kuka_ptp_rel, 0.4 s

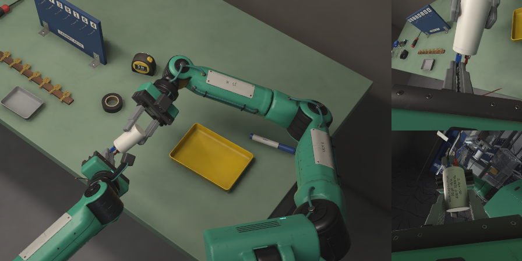R joints 58 51 -47 94 -29 73 66, 567 -172 1111, -23 97 -6, -69 -21 -70, 39. L joints 89 25 -84 116 -140 57 11, 589 -96 1077, 64 -61 -47, -70 -21 -69, 4. Torso joints 586. Camera -132 389 2427, 38 -42 -83, -74 -68 1

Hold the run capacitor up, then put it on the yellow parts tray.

R: GRIP(29.2)
L: PTP_REL {A1 0.59, A2 -1.29, A3 0.47, A4 -0.23, A5 0.42, A6 1.16, A7 0.43}
L: GRIP(0.5)
